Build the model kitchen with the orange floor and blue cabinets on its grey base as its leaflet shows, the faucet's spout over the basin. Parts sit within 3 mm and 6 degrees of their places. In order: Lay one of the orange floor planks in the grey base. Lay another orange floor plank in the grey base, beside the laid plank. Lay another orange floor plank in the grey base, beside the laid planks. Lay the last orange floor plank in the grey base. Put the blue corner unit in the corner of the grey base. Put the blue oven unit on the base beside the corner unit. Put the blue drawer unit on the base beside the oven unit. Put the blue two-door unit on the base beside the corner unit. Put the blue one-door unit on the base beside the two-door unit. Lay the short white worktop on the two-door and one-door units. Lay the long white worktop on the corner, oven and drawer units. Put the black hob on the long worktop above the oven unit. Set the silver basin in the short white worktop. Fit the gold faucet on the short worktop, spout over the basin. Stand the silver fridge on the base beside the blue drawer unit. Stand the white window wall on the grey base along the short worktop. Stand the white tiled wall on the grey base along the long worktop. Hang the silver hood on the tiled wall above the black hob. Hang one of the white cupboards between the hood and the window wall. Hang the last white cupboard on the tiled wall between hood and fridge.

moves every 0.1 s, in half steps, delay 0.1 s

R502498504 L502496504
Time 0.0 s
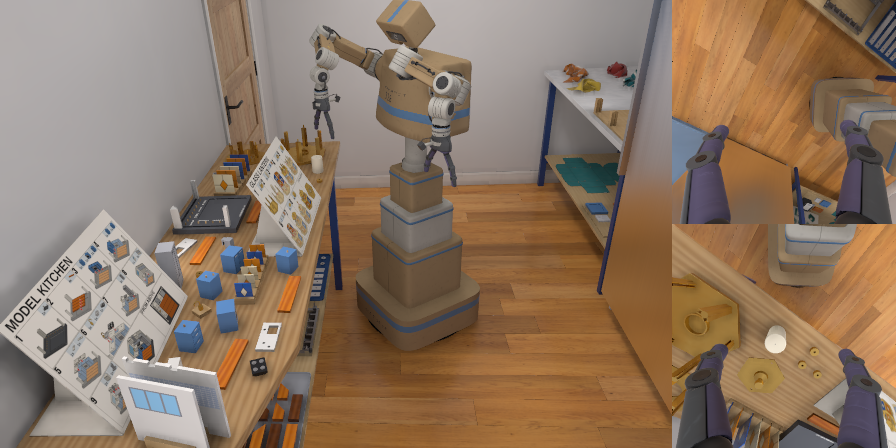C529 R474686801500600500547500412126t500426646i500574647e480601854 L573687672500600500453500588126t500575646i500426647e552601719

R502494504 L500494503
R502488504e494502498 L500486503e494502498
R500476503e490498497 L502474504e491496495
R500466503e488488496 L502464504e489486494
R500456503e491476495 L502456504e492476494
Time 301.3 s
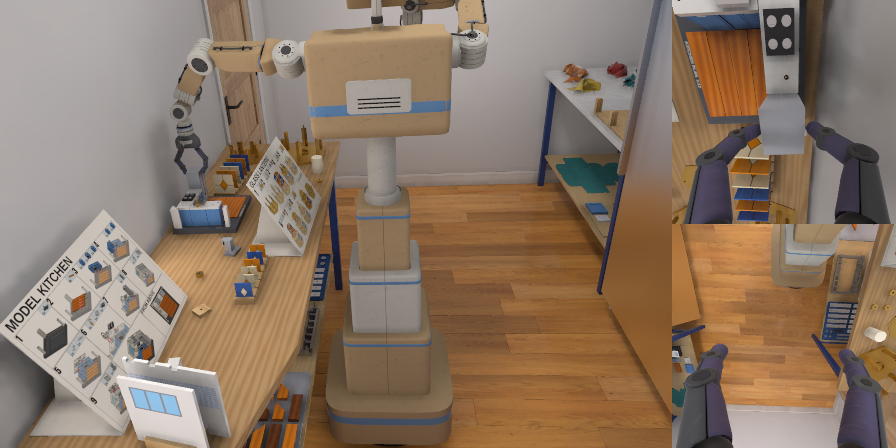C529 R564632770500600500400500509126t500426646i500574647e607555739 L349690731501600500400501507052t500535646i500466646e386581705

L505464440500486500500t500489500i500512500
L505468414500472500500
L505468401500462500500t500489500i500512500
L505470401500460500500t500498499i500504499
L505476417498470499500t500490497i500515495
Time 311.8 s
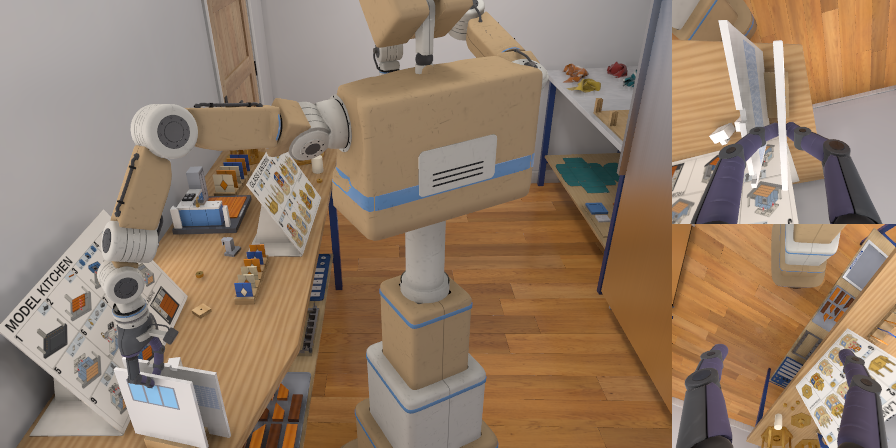C529 R530632641500600500408500460126t500426646i500574647e582555635 L393680446500600500471500404001t500508645i500490646e419566474

L496430489500526500500
L488410477500548500500
L481398467501566498500
L478392464501576498500
L479394468502578501500
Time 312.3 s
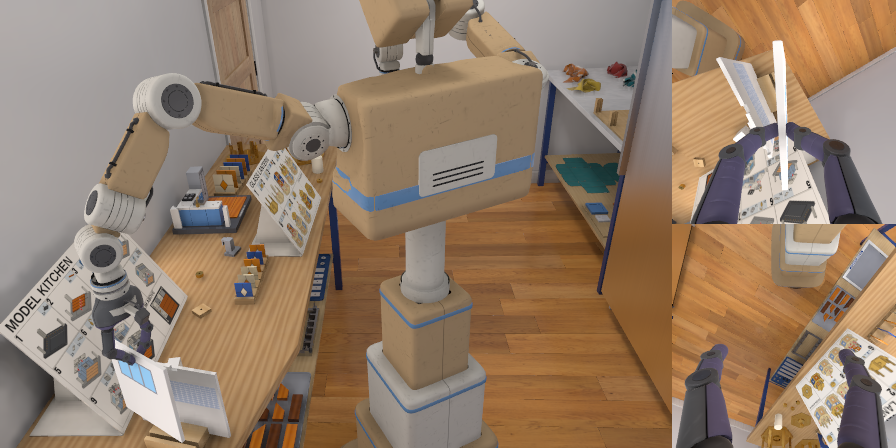C529 R530632641500600500408500460126t500426646i500574647e582555635 L390659441500600499437500422001t500508645i500490646e421554477

L485390480502576501500
L492392491500568500500
L500412500500548500500
L505440507501528498500
L505466507
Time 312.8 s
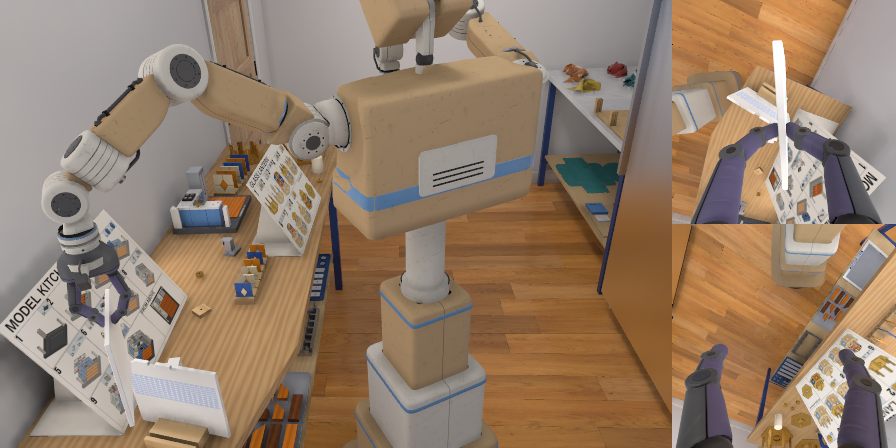C529 R530632641500600500408500460126t500426646i500574647e582555635 L386636438500600499406499466001t500508645i500490646e425545481

hold
L501498498502500501500
hold
hold
hold
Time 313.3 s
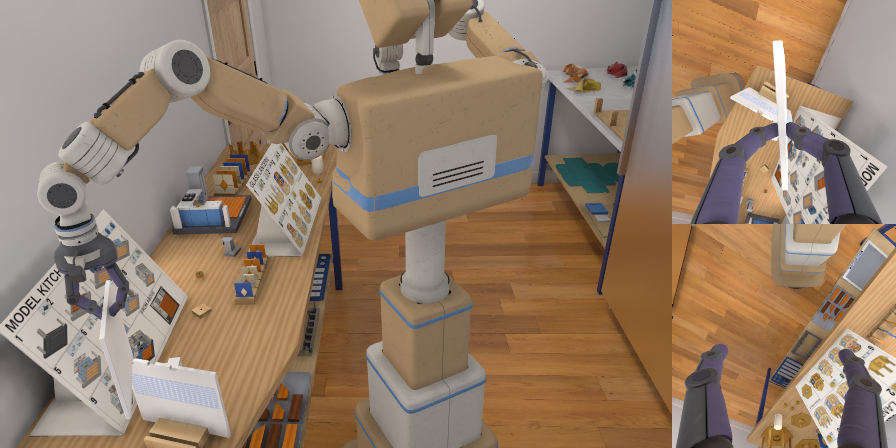C529 R530632641500600500408500460126t500426646i500574647e582555635 L386633439500600500404500471001t500508645i500490646e426543482

B502500499
B506499496
B511499493
B516498491
B520498488
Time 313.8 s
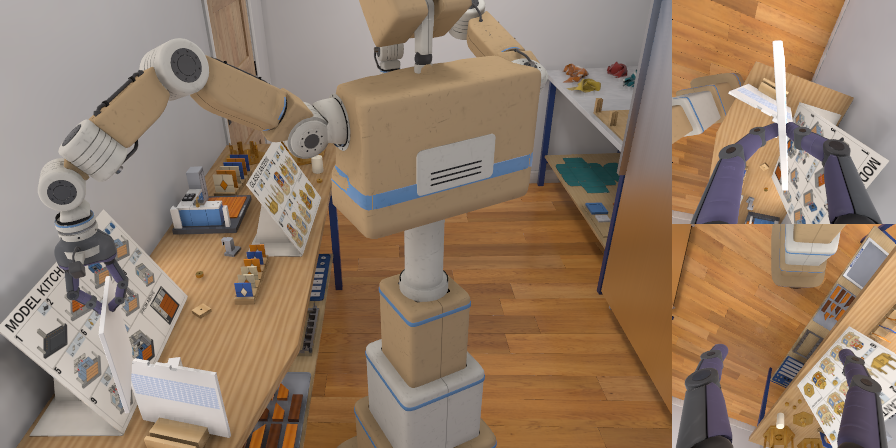C529 R531632644500600500408500462126t500426646i500574647e583555637 L384633443500600500404500472001t500508645i500490646e425543486

B525497485
B529496482
B532496480
B536495478
B539495476
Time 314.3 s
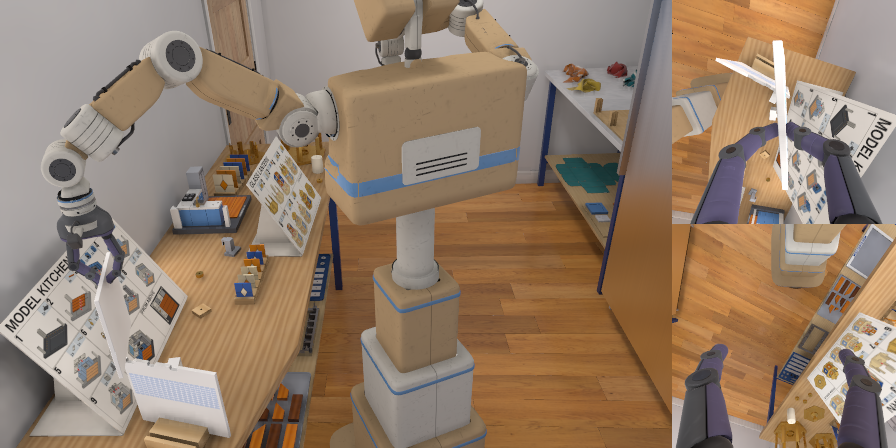C529 R533632659500600500405500467126t500426646i500574647e585555648 L375633467500600500402500478001t500508645i500490646e418543505

B543494474
B545494473
B548494471
B549493470
B549493470
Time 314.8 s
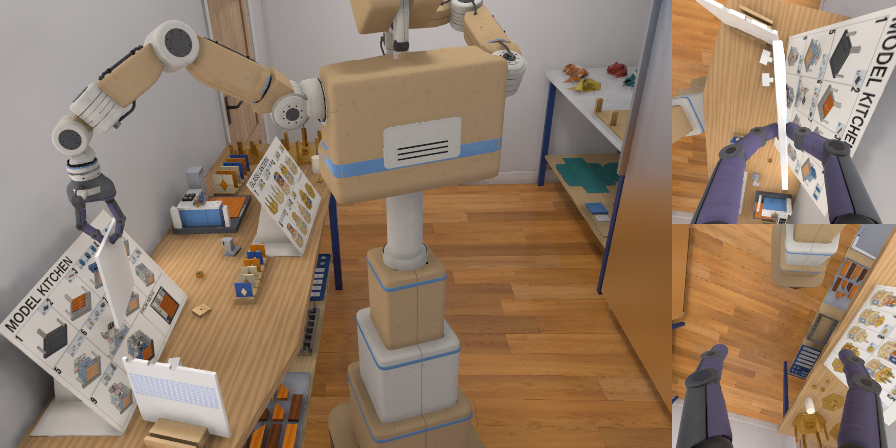C529 R539632682500600500403500477126t500426646i500574647e589555665 L363633507500600500401500488001t500508645i500490646e410543539

B552493469
B552493468
B551493469
B552493469
B550493470
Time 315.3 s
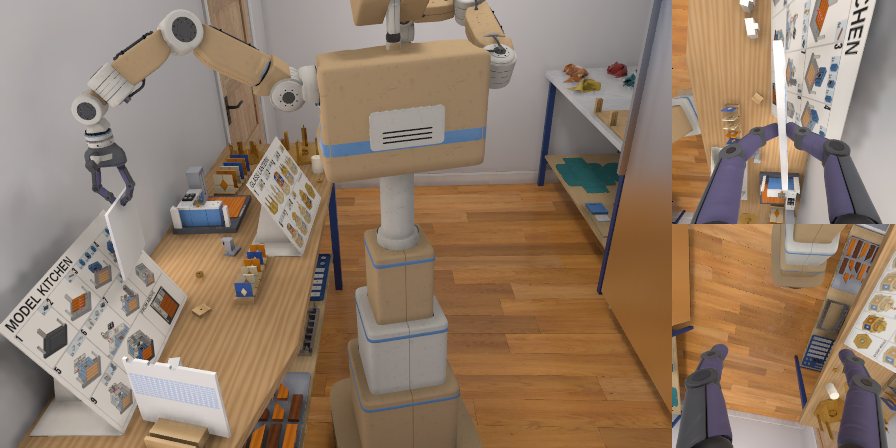C529 R549632707500600500401500488126t500426646i500574647e596555685 L354633553500600500400500499001t500508645i500490646e405543580

B548493470
B548493471
B545494473
B542495474
L503496497 B539495476
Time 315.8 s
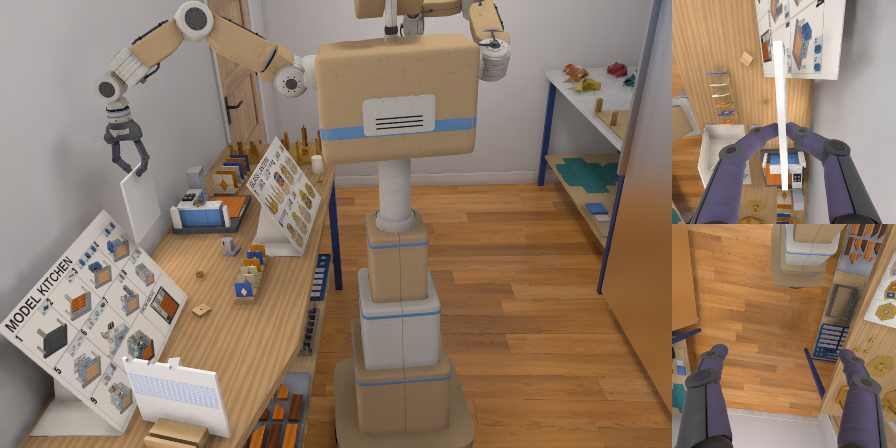C529 R560632730500600500400500498126t500426646i500574647e606555703 L350633597500600500400500509001t500508645i500490646e404543618

B537495478
B533496480
B529496482
B524497485
B519498488
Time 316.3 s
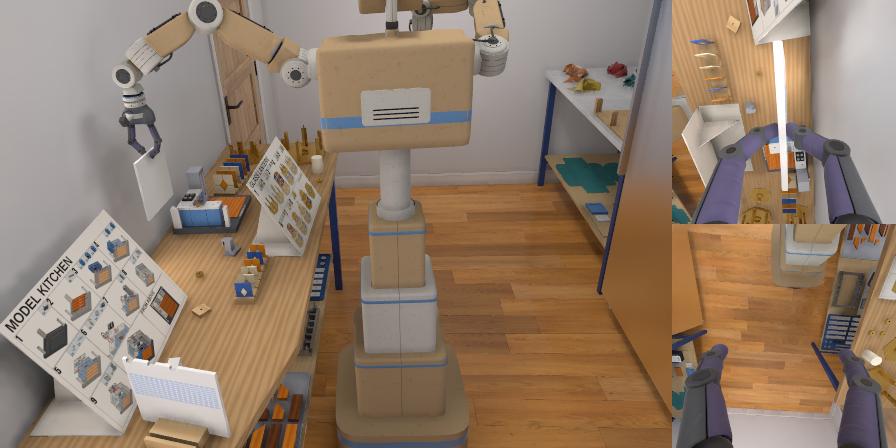C529 R569632745500600500400500506126t500426646i500574647e613555715 L350633628500600500401500516001t500508645i500490646e405543646

B516498491
B511498494
B506499496
hold
hold
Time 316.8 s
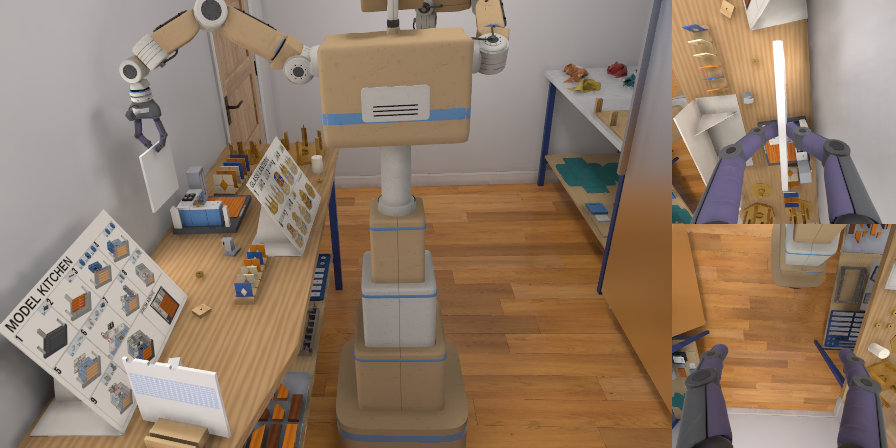C529 R573632750500600500400500508126t500426646i500574647e616555719 L351633638500600500402500519001t500508645i500490646e407543657

hold
hold
hold
L511504527500516500500
L520516555500536500500
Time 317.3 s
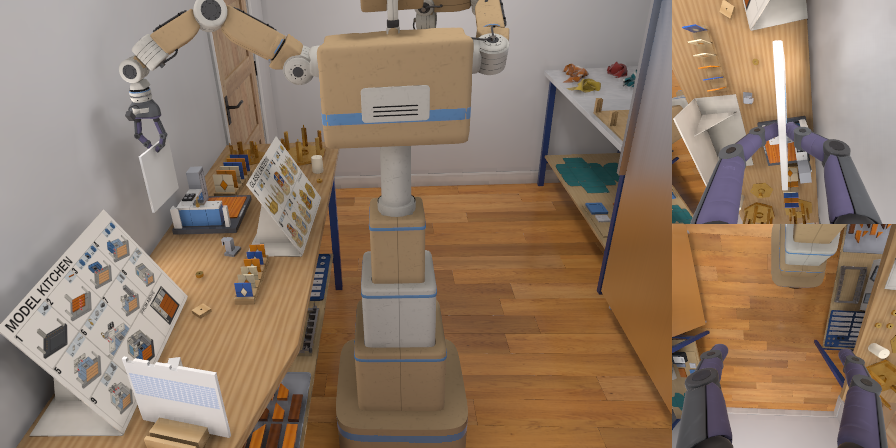C529 R573632749500600500400500508126t500426646i500574647e616555720 L351633638500600500402500520001t500508645i500490646e407543658

L526526573500558500500
L527532581500574500500
L527534578500582500500
L526538573503586500500
L524540568503584500500
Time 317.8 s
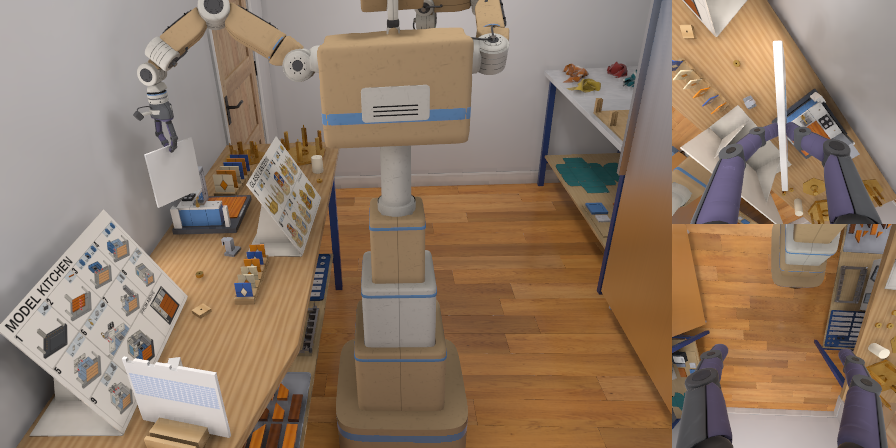C529 R573632750500600500400500508126t500426646i500574647e616555720 L357641658500600499431501572001t500508645i500490646e407543675

L524544566502582501500
L524550568500582500500
L525556571500580500500
L520550558503560500500
L516538538503538500500
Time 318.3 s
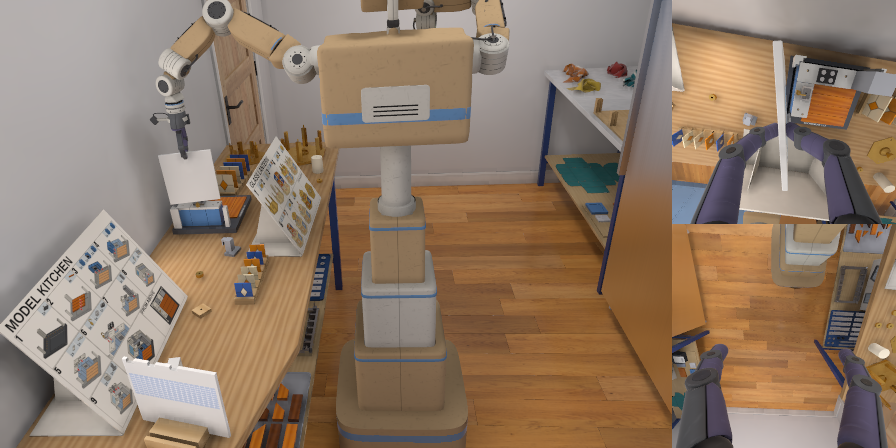C529 R573632750500600500400500508126t500426646i500574647e616555719 L362655677500600499496500600001t500508645i500490646e407550691

L509520515502518501500
L504504501
hold
L503494497500500500500
hold
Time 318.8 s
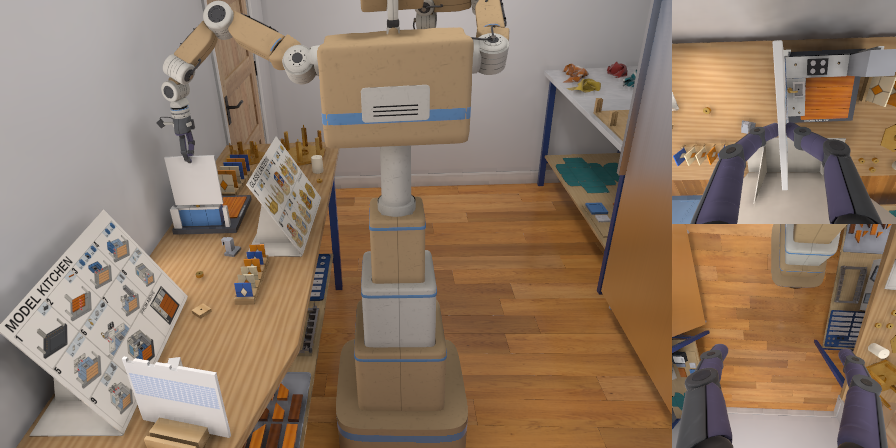C529 R573632749500600500400500508126t500426646i500574647e617555719 L363659680500600500508500600001t500507645i500490646e407553694

hold
hold
L503496497
hold
Lt500476486i500537475
hold
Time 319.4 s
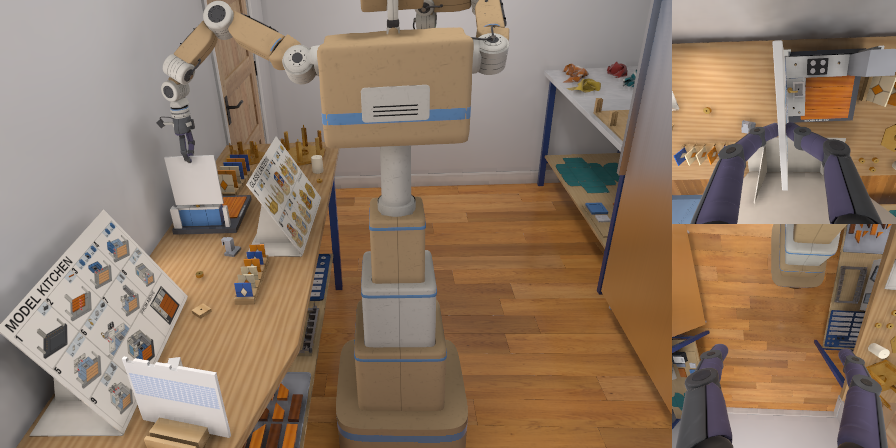C529 R573632749500600500400500508126t500426646i500574647e616555719 L363659680500600500508500600001t500508645i500490646e407553694

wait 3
L503504503497500500500
L503514505494500501500
L505516504
L503512500
L503510497
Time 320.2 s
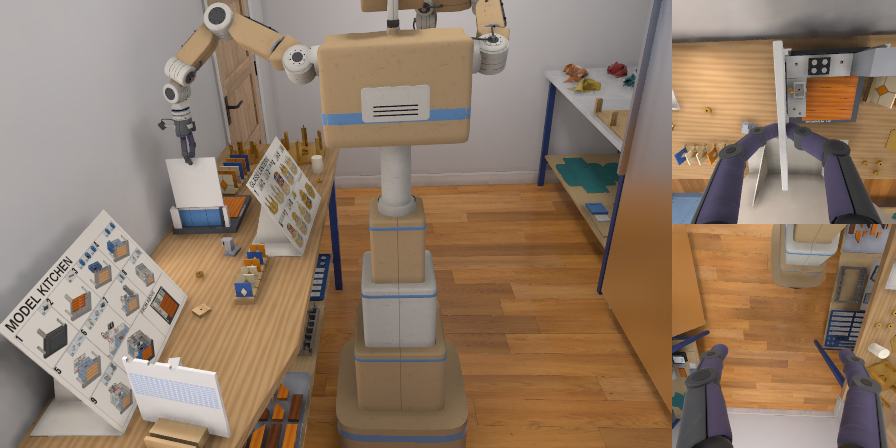C529 R573632750500600500400500508126t500426646i500574647e616555719 L364662682500600497508503600001t500508645i500490646e407555696

L503510497
hold
hold
hold
L504518498
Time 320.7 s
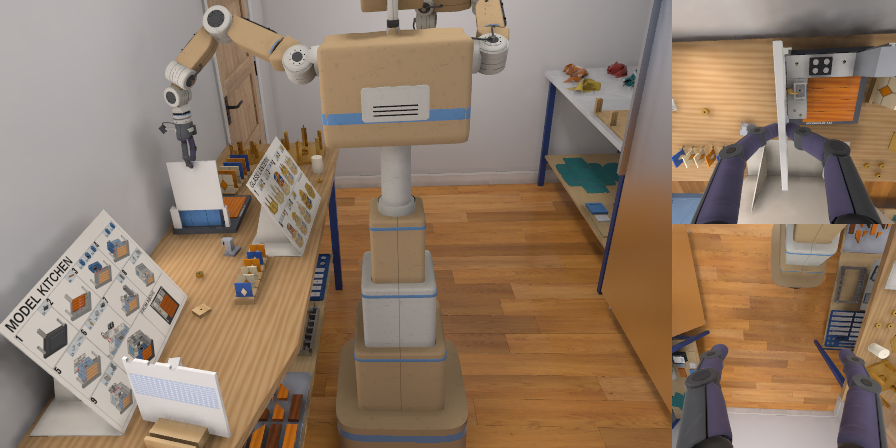C529 R573632749500600500400500508126t500426646i500574647e617555719 L364665682500600498508502600001t500508645i500490646e406557695

L504540498500498500500
L503552497
L501550498e483542496
L503548497502500501500
L503544497
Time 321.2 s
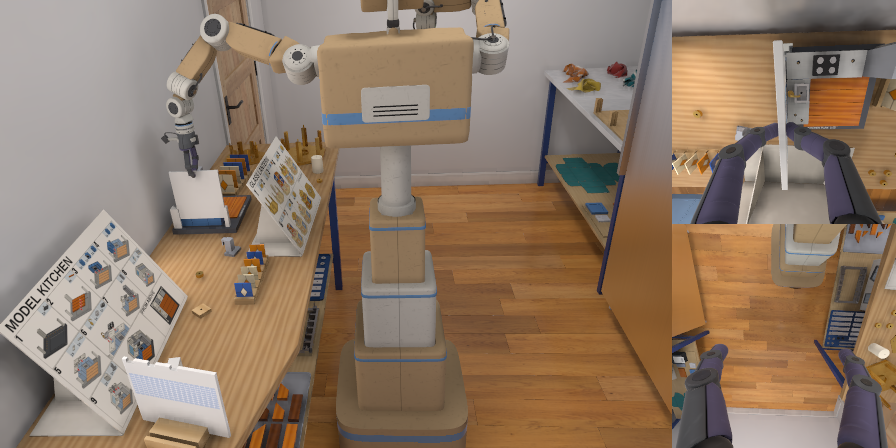C529 R573632749500600500400500508126t500426646i500574647e616555719 L364675682500600497507503600001t500508645i500490646e402564694

L503534497e485524483
L503522497e490514484
L504516498e492512488
L503512497
hold
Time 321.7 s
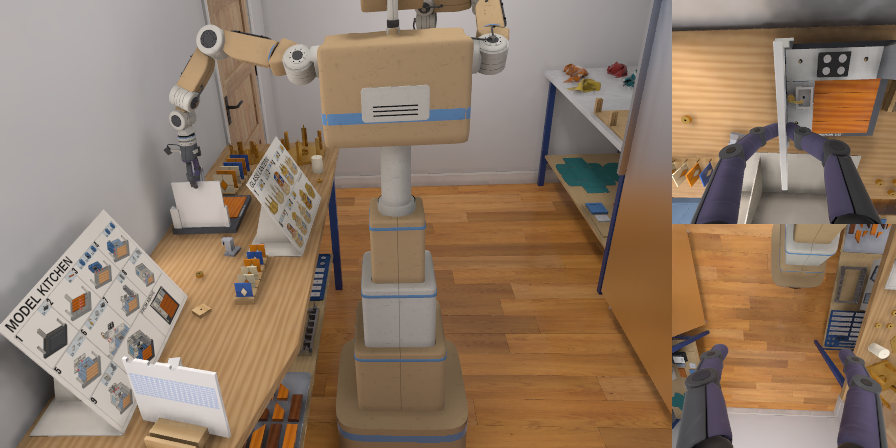C529 R573632749500600500400500508126t500426646i500574647e617555719 L364684682500600498507502600001t500508645i500490646e399569691

L503500497
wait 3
Lt500487494i500521490
Lt500501500i500501500
Lt500502500i500498500
Lt500503500i500497500
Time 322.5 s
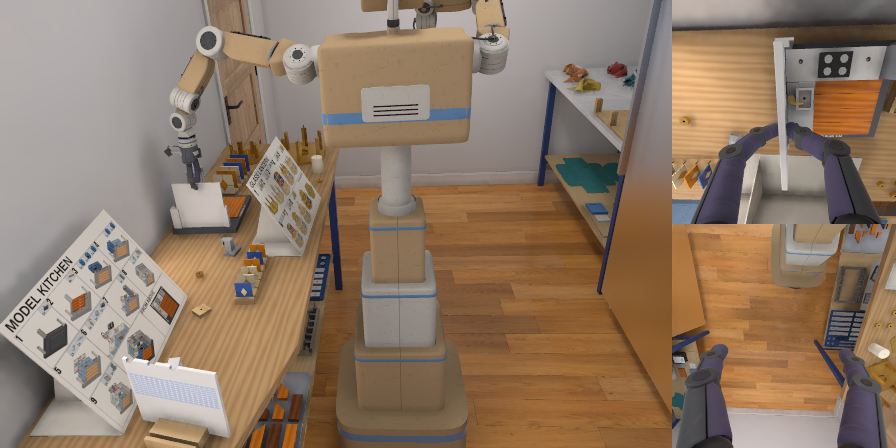C529 R573632749500600500400500508126t500426646i500574647e616555720 L364685682500600498507502600003t500509646i500489646e399570691

hold
hold
Lt500502500
Lt500503500
L503484497
L503464497
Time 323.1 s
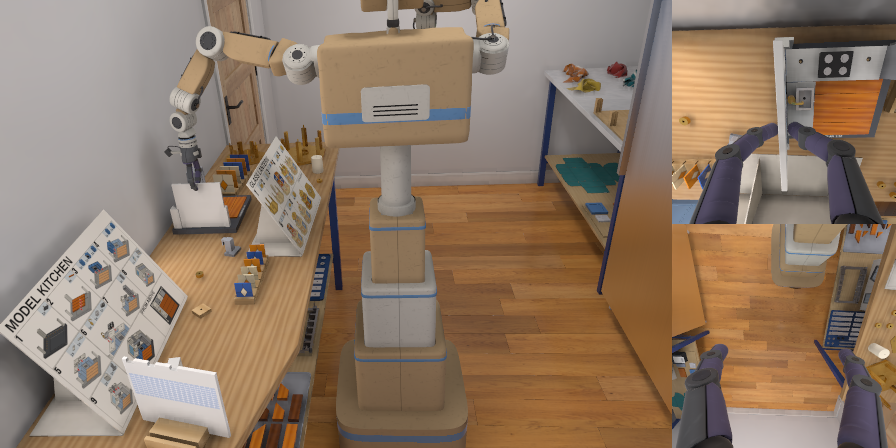C529 R573632750500600500400500508126t500426646i500574647e617555720 L364685682500600498507502600010t500513646i500486646e399570691

L510452488t500501500i500499500
L521452471
L532460444500494500500t500505500i500495500
L542466419501482498500
L542478416504474498500
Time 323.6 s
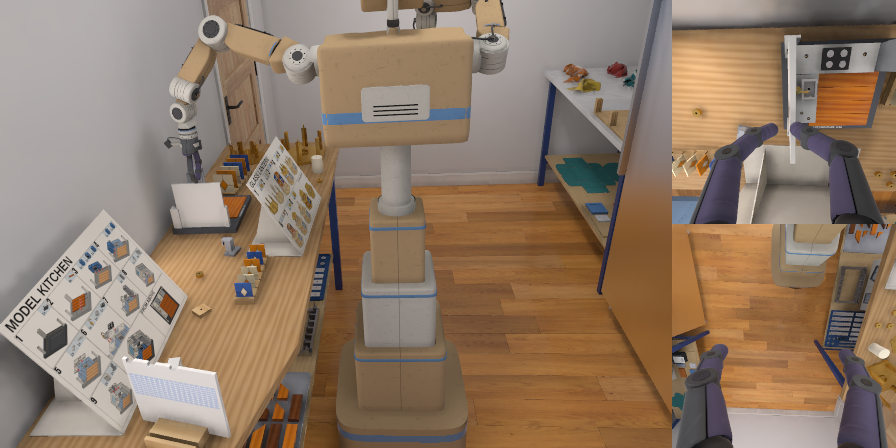C529 R573632750500600500400500508126t500426646i500574647e617555720 L367676676499600498505502600015t500516646i500485646e402562692

L531490433504476498500
L518498458501484498500
L509500482
L505498494
hold
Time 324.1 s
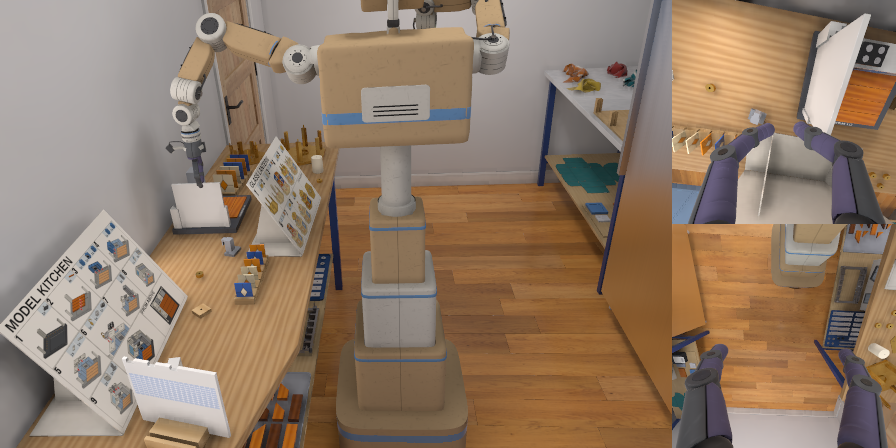C529 R573632749500600500400500508126t500426646i500574647e616555720 L374674662500600500489500599022t500519646i500481646e401561688

hold
B499500500
B495499500
B488498500
B481497500
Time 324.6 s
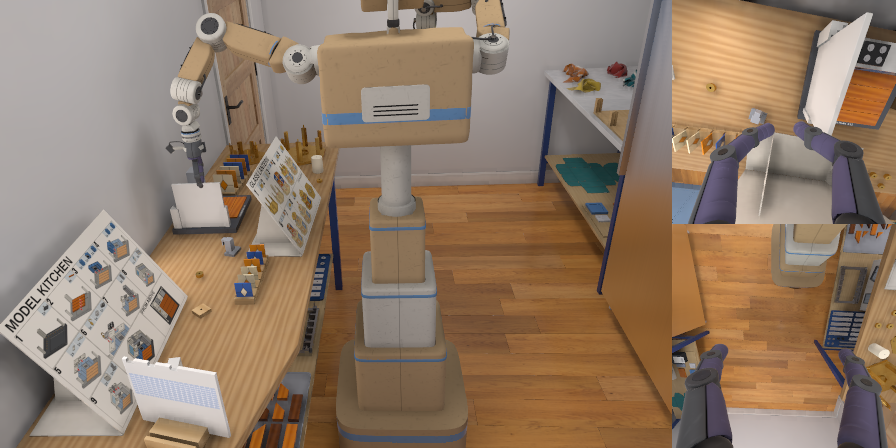C529 R573632749500600500400500508126t500426646i500574647e617555719 L374674662500600500489500599022t500519646i500481646e401561687

B474496499
B468496499
B462495500
B456494500
B450493500
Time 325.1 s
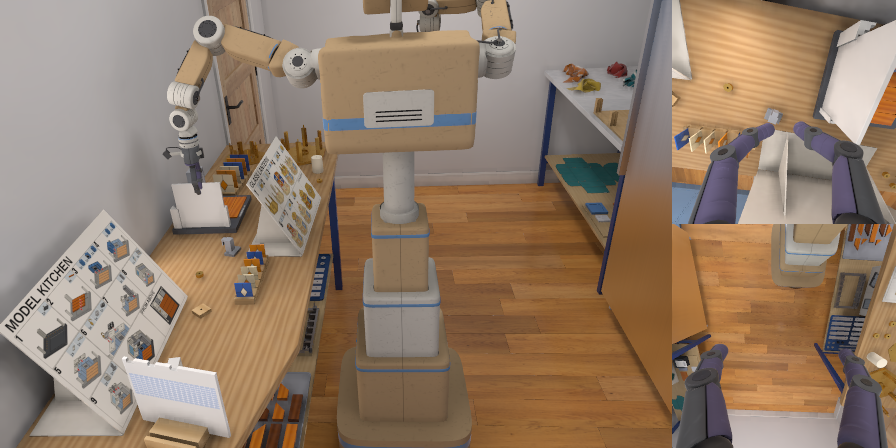C529 R574632734500600500400500508126t500426646i500574647e618555704 L375674647500600500489500599022t500519646i500481646e401561673

B445492499
B441491499
B436491500
B434491500
B431490499
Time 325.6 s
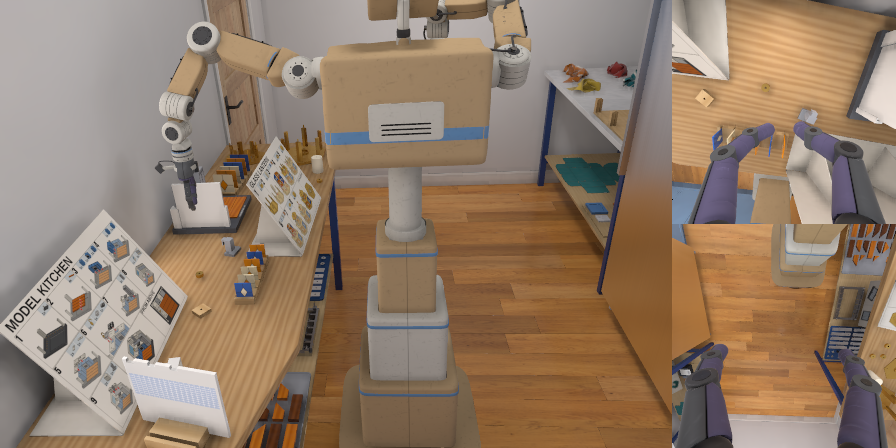C529 R576632705500600500400500508126t500426646i500574647e620555675 L377673618500600500489500599022t500519646i500481646e403561644

B427489499
B427489500
B424489500
B424490499
B425490499
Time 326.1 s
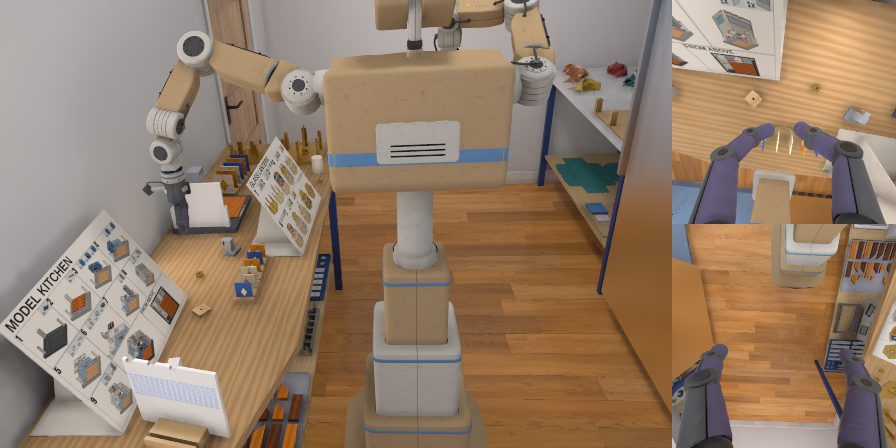C529 R578632667500600500400500509126t500426646i500574647e622555637 L379673581500600500490500599022t500519646i500481646e406561606

B424489499
B426489500
B429490500
B432490499
B433490499
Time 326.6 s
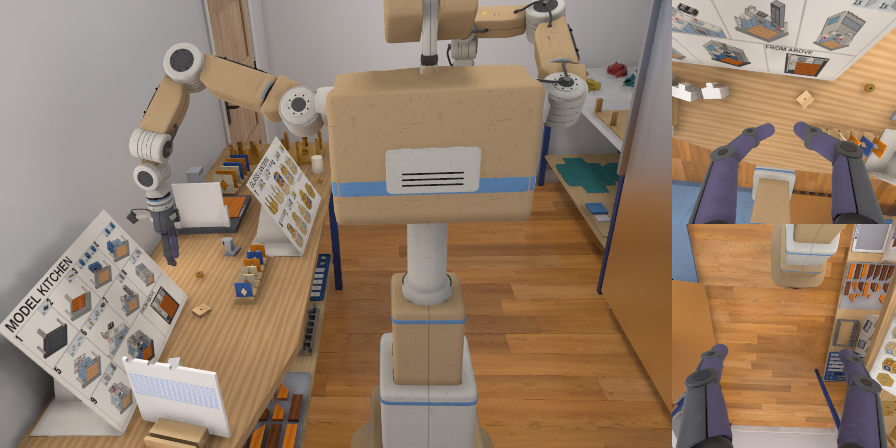C529 R581632628500600500400500509126t500426646i500574647e624555598 L381673542500600500490500599022t500519646i500481646e408561568

B436491500
B442492500
B445492499
B450493499
B456494500
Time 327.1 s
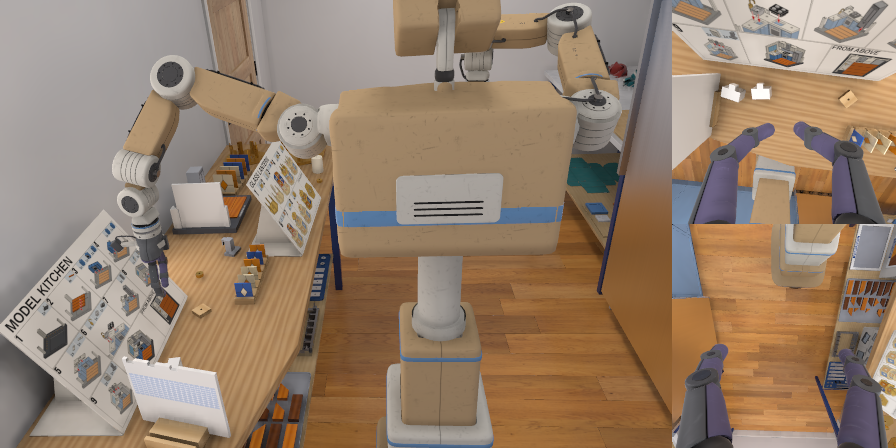C529 R582632596500600500400500509126t500426646i500574647e625555565 L383674510500600500490500600022t500519646i500481646e410561535

B461494500
B467495500
B474496500
B481497500
B487498500
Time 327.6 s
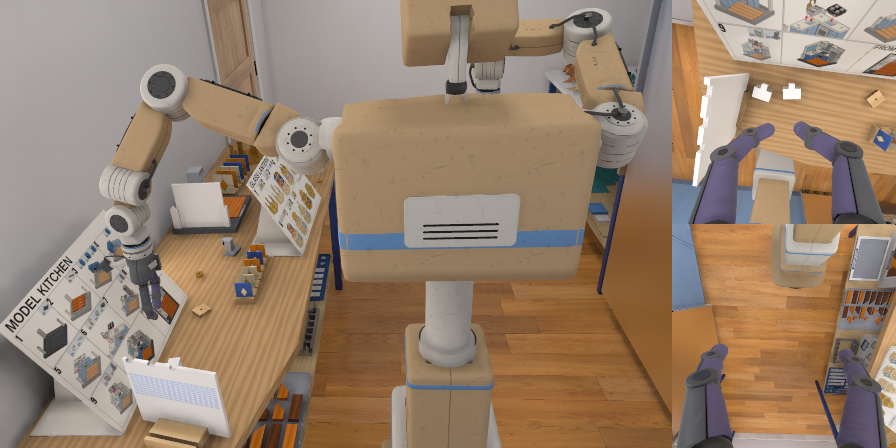C529 R584632576500600500400500509126t500426646i500574647e626555546 L384674491500600500490500600022t500519646i500481646e411561516

hold
hold
hold
hold
hold
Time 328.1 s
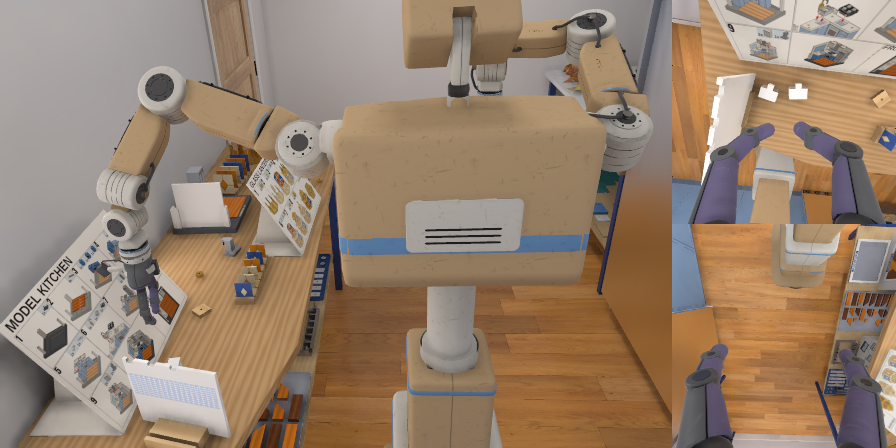C529 R584632573500600500400500509126t500426646i500574647e627555543 L384674488500600500490500600022t500519646i500481646e411561513

hold
hold
hold
hold
L512498476500506500500
